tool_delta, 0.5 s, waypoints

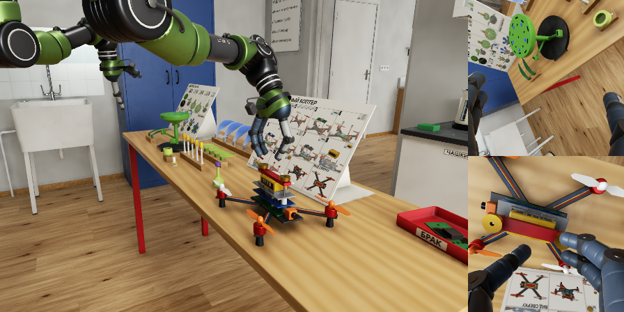R 88 204 752, -4 100 4, -72 -5 69, 32, tips 0 -26 146, 12 24 147, -12 24 147. L -390 83 1196, 21 70 68, -21 72 -66, 126, tips 0 75 145, 12 -74 147, -12 -74 147. Base. Camera 1148, 0 27 96, 100 1 0

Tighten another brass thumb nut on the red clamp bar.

R492521505502506362499t500500500i500501499m500500500 L500500500500500500500 B500500500
